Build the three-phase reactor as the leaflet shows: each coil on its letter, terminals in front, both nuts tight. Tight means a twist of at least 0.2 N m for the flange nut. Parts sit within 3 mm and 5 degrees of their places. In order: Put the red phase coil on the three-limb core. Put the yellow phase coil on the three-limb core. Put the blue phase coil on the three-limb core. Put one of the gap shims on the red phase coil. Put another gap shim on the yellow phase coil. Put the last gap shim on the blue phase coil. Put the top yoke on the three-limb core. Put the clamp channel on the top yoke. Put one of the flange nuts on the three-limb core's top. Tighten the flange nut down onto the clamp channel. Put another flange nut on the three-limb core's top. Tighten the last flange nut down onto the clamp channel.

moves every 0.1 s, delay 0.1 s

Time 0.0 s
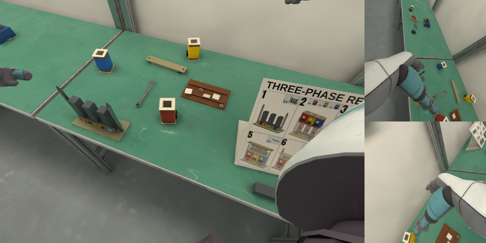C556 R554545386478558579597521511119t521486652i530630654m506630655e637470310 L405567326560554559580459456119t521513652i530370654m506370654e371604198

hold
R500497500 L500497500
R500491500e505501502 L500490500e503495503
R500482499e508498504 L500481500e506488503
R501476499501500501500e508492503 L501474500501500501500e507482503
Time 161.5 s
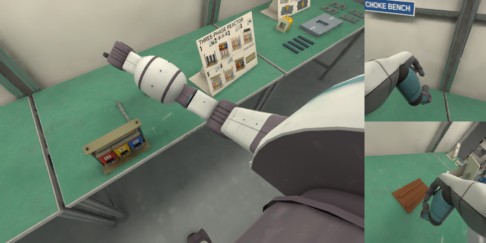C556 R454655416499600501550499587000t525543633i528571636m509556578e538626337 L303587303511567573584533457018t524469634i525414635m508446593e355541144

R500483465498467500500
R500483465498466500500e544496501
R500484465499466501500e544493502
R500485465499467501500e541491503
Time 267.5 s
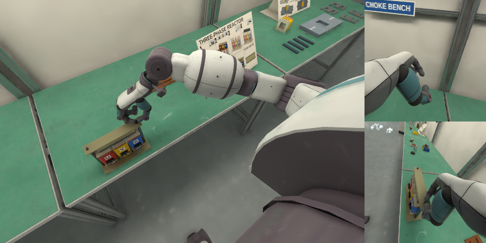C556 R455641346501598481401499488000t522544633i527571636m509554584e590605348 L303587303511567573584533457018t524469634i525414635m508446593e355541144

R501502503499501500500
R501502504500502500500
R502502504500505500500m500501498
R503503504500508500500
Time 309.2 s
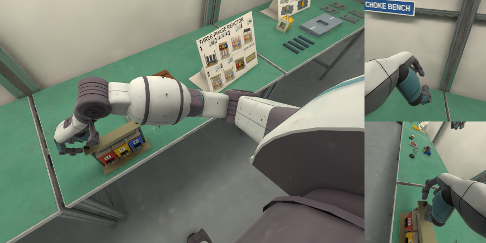C556 R415640317499600500401499490000t513543633i538570635m509556587e547618346 L303587303511567573584533457018t524469634i525414635m508446593e355541144

Rt506508499i495492498
Rt507508498i495492497
Rt506505499i496496499
Rt507504498
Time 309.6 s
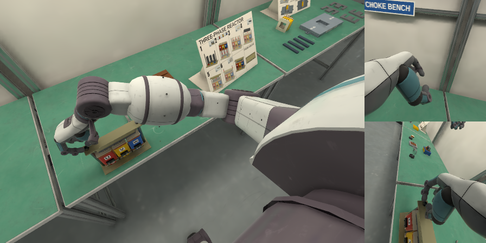C556 R415639318499600500401499490000t513548634i536566635m509556587e547618346 L303587303511567573584533457018t524469634i525414635m508446593e355541144

Rt508504497i496497497
Rt509504497i496497497
Rt509505497i495496497
Rt509506497i496496497
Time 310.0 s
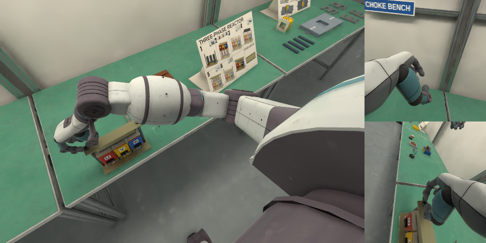C556 R415639318499600500401499490000t518545635i533569636m509556587e547618346 L303587303511567573584533457018t524469634i525414635m508446593e355541144

R500501499t508506496i497495497
hold
hold
Rt502498499i499503499
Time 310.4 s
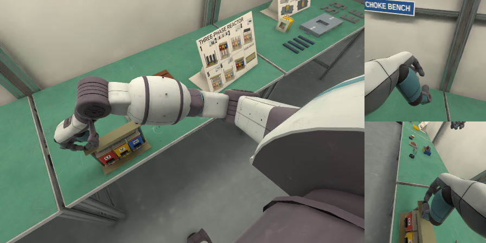C556 R415640317499600500401499490000t524543635i528570636m509556587e547618346 L303587303511567573584533457018t524469634i525414635m508446593e355541144

Rt502496499i499506499
Rt500496499
Rt494498500i504503500
Rt489502500i509498500
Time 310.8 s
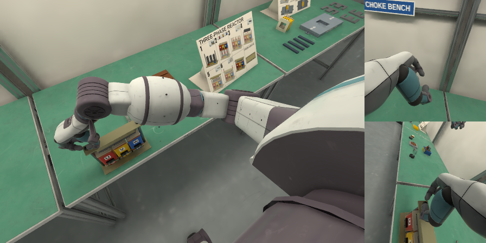C556 R415640317499600499401499490006t525539633i527575635m509556587e547619346 L303587303511567573584533457018t524469634i525414635m508446593e355541144

Rt487506500i511494500
Rt491507500i507494500
Rt498507499i502493499
Rt505508499i497492498
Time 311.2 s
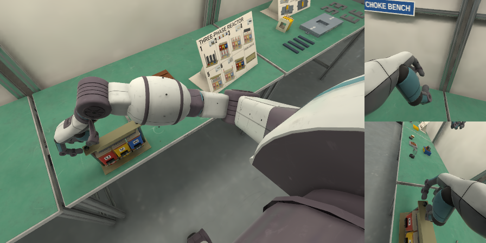C556 R415640317499600500401499490000t511545633i538570635m509556587e547619346 L303587303511567573584533457018t524469634i525414635m508446593e355541144

Rt507508498i495492497
Rt507505499i496495498
Rt507504498
Rt508504498i496496498
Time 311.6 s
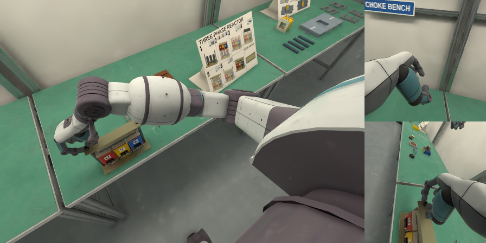C556 R415639317499600500401499490000t513548634i536566635m509556587e547618346 L303587303511567573584533457018t524469634i525414635m508446593e355541144

Rt509504497i496497497
Rt509504497i495497497
Rt510505497i496496497
Rt509506496i496496497
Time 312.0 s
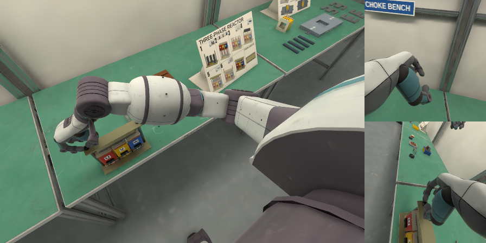C556 R415639318499600499401499490000t519544635i532569636m509556587e547618346 L303587303511567573584533457018t524469634i525414635m508446593e355541144

hold
Rt506507496
Rt502499499i498502500
Rt502496499i499505499
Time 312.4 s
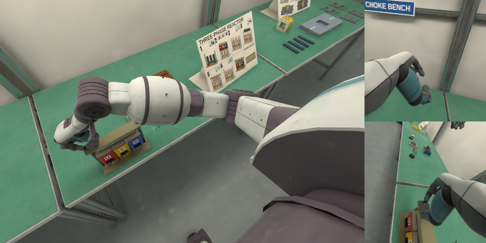C556 R415640317499600500401499490000t524543634i528570636m509556587e547618346 L303587303511567573584533457018t524469634i525414635m508446593e355541144

Rt500496499
Rt497497500i503504500
Rt491501500i507500500
Rt488504500i511496500
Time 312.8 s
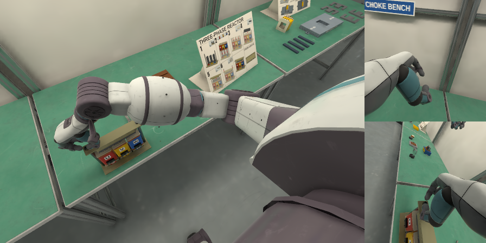C556 R415640317499600500401499490006t523539633i528575635m509556587e547619346 L303587303511567573584533457018t524469634i525414635m508446593e355541144

Rt489506500i509494500
Rt495507500i504493500
Rt502508499i498493499
Rt506508498i495492497
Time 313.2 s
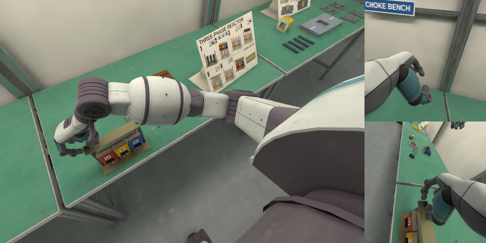C556 R415640317499600500401499490000t512546634i538568635m509556587e547619346 L303587303511567573584533457018t524469634i525414635m508446593e355541144

Rt507505499
Ri497496498
Rt508504498i497496498
Ri496496497
